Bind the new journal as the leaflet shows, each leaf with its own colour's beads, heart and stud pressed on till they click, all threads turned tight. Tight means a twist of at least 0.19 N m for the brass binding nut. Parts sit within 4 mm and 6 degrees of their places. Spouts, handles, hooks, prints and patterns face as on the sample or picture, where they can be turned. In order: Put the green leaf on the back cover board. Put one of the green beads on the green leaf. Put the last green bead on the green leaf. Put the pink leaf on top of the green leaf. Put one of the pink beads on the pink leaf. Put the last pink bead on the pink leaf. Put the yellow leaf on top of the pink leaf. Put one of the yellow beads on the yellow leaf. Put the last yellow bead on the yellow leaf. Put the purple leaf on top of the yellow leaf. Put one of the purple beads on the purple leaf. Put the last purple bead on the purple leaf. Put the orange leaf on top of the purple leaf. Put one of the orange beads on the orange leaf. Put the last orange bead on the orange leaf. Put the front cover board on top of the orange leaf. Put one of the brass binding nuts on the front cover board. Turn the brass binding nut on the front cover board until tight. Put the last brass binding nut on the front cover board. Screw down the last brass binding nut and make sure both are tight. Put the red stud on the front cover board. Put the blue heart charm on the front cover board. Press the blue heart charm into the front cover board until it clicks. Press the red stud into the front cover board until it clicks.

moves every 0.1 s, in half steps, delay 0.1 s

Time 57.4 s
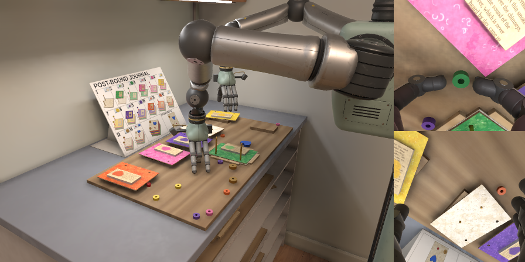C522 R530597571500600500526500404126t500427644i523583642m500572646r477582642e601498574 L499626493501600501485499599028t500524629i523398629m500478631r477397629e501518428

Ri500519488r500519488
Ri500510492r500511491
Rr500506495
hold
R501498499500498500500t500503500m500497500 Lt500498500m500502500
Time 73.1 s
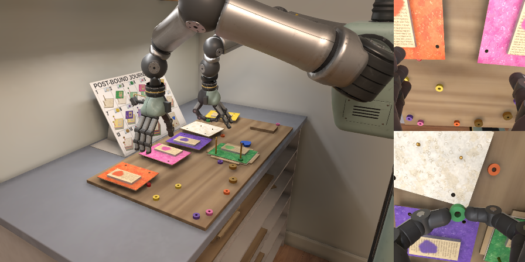C522 R512608540502599514593503464014t500482628i523591639m500513631r477591638e574507552 L467597470501600501554499584123t500571645i523431647m500431647r477431647e502499408

R509494458500538500500e485494473
R507494456499538501500e485490470
R507492456500538503500e485490470
R507492456501536501500e485498473
R507494456500536500500e485496470
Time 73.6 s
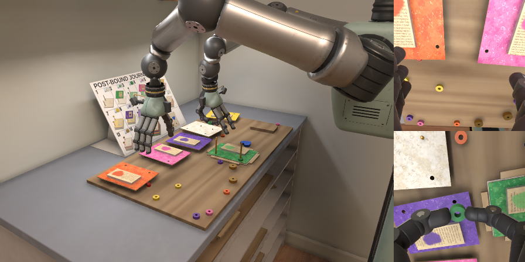C522 R514606529506599514574505433014t500482628i523591639m500513631r477591638e571504545 L467597470501600501554499584123t500571645i523431647m500431647r477431647e502499408

R509494458500538500500e486496472
R507494459501538501500e487498473
R507494459501538501500e487496473
R509492458500538500500e487502476
R507492456500538500500e489496472
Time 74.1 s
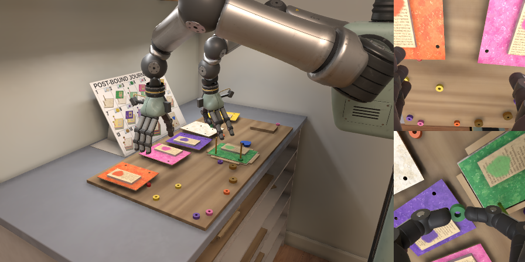C522 R515605517510599512546506411014t500482628i523591639m500513631r477591638e568502539 L467597470501600501554499584123t500571645i523431647m500431647r477431647e502498408

R507494456500538500500e490496473
R509494458501536501500e490502479
R509494458501536501500e490506482
R507494462500536500500e492500477
R507494467500530500500e494498480
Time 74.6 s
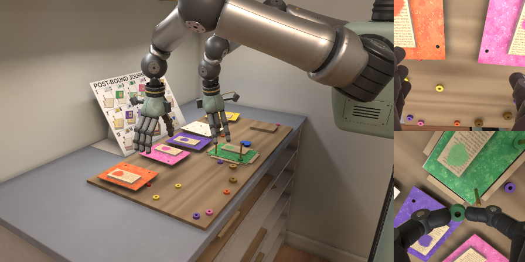C522 R517604505514599509513507401014t500482628i523591639m500513631r477591638e566501533 L467597470501600501554499584123t500571645i523431647m500431647r477431647e502499408

R506494475500522500500e494502486
R506496486500514500500 L503496500
hold
R503500500
hold
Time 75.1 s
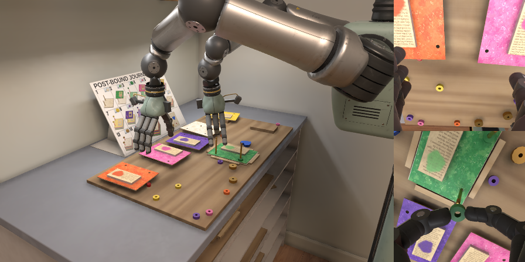C522 R517603500515599507498507400014t500482628i523591639m500513631r477591638e566502531 L467597470501600501554499584123t500571645i523431647m500431647r477431647e502499408

R503498500
hold
hold
R503498503 L504498501
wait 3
R504502501493500501500
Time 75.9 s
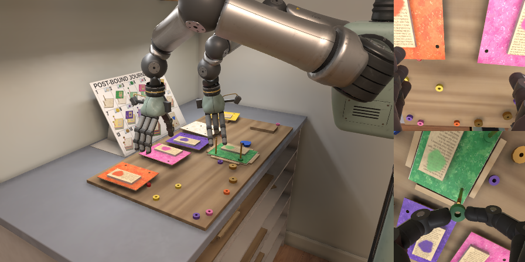C522 R517603500515599507498507400014t500482628i523591639m500513631r477591638e566502531 L467597470501600501554499584123t500571645i523431647m500431647r477431647e502499408

R506504503486502503500
R506508506487502501500 L504496501
R504510504492500500500
R503510500494500500500
R504512499
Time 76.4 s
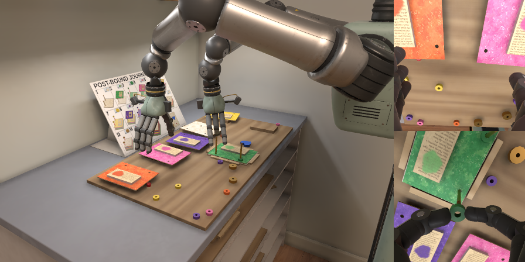C522 R518605501515599497497498400014t500482628i523591639m500513631r477591638e567504538 L468597470501600501554499584123t500571645i523431647m500431647r477431647e502498408

R503514500
R504516501
R504520501
R504526501
R503536500
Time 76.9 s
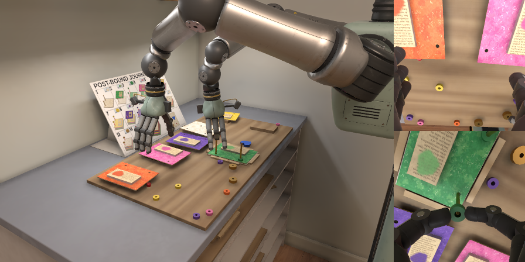C522 R518610501515599497497497400014t500482628i523591639m500513631r477591638e566508538 L467597470501600501554499584123t500571645i523431647m500431647r477431647e502498408

R503544500
R503546500
R503544500
R503534500
R504522501
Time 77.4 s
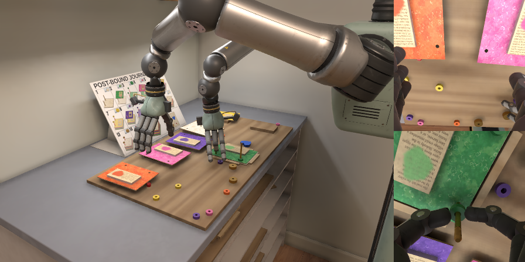C522 R518623500515599497497497400014t500482628i523591639m500513631r477591638e564516537 L467597470501600501554499584123t500571645i523431647m500431647r477431647e502498408

R504510501
hold
hold
Rt500501500 L506508520
Rm500499500 L508520542
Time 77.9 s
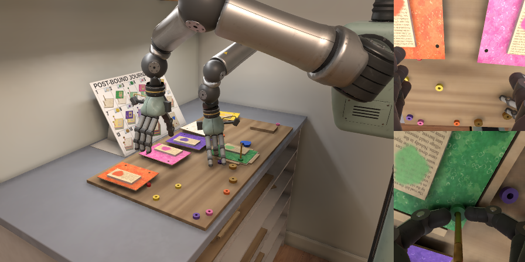C522 R518624500515599497497497400014t500482629i523591639m500513631r477591638e564517537 L468597471501600501554499584123t500571645i523431647m500431647r477431647e502499410

Rt500499500m500501500 L513532564
R501496501 L514540579501502501500
R503486500t500499500m500501500 L512542583
R503470500t500498500m500501500 L514538579499502501500
R503446500t500496500m500503500e506464497 L513528561
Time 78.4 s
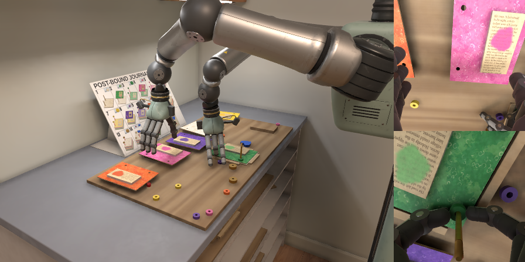C522 R518621501514599497497497400017t500481629i523591639m500515631r477591638e565515537 L469608491501600500555499584123t500571645i523431647m500431647r477431647e503507430

R504428499m500503500e508452497 L510518541501502501500
R504428499t500498500i500505496m500504500r500505496 L506506517
R506440500t500501500i500509494m500503499r500508494 L503500503
R511456509t500501500i500509493r500509493
R523472523500498500500i500507494r500507494
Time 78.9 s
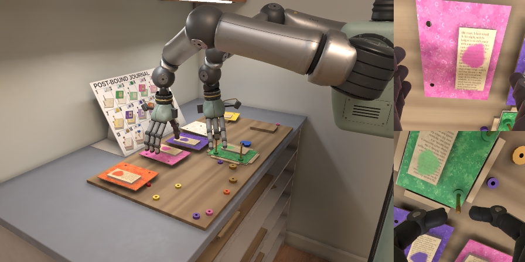C522 R518605501514599497497497400023t500478629i523598633m500519631r477598633e568504539 L470611497500600501555499583123t500571645i523431647m500431647r477431647e505510435

R545488543501490501500i500504496
R565498562501482504500i500503497r500503498
R575508572501480504500e555484572
R579512577500480503500e561486572
R580514578500480503500e566492572
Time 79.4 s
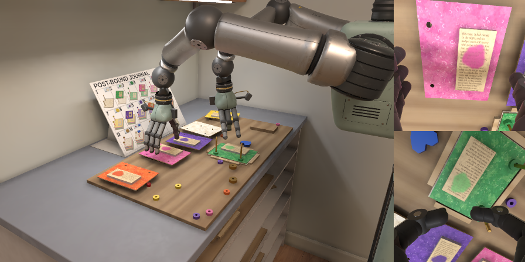C522 R534605518511599500512498401023t500479629i523602629m500520630r477603629e581499557 L470611497500600501556499583123t500571645i523431647m500431647r477431647e505510435

R580514578500480503500e570498571
R579514577500480503500e573496562
R579514577500482503500
R579512577500482503500
R579514577500480503500e595524564
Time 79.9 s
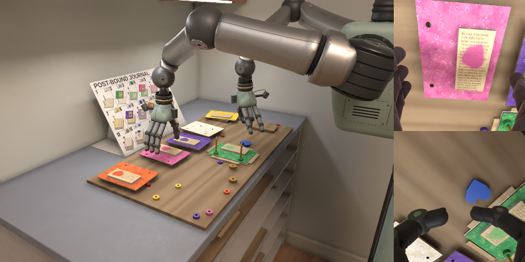C522 R553609538508600501528498404023t500479629i523602629m500520630r477602629e603498575 L470611497500600501555499583123t500571645i523431647m500431647r477431647e505510435

R579514577500480506500e599532557
R580514578500480503500e604538551
R579512577500482503500e610542543
R578514575500482503500
R578514575500480503500
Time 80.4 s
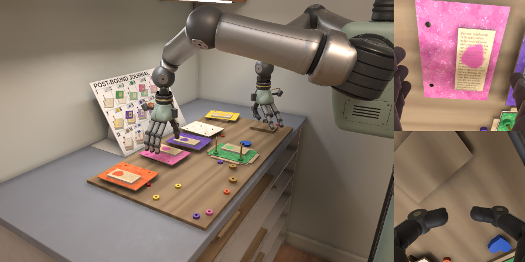C522 R576614562503600501547499412023t500479629i523602629m500520630r477602629e633508589 L470611497500600501556499583123t500571645i523431647m500431647r477431647e505510435

R578514575500480503500
R575512572500482503500e612546505
R569512567500484503500
R555510553500486503500
R538504535500490500500
